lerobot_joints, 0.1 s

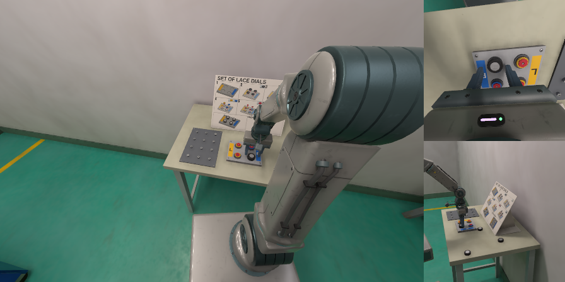R joints 0 6 -11 130 1 44 2, 401 -63 45, 0 -1 -100, 24 97 -1, 50. Torso joints 422. Base. Camera 2 147 582, 67 -3 -74, -4 -100 0
{"j1.pos": -0.4, "j2.pos": 6.3, "j3.pos": -11.2, "j4.pos": 130.2, "j5.pos": 1.2, "j6.pos": 43.5, "j7.pos": 2.0, "grip.pos": 45, "t1.pos": 421.7, "forward.pos": 0.0, "left.pos": 0.0, "turn_left.pos": 0.0}

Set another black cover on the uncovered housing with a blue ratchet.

{"j1.pos": 1.5, "j2.pos": 9.4, "j3.pos": -12.0, "j4.pos": 124.4, "j5.pos": 2.1, "j6.pos": 46.3, "j7.pos": -1.1, "grip.pos": 45, "t1.pos": 421.7, "forward.pos": 0.0, "left.pos": 0.0, "turn_left.pos": 0.0}
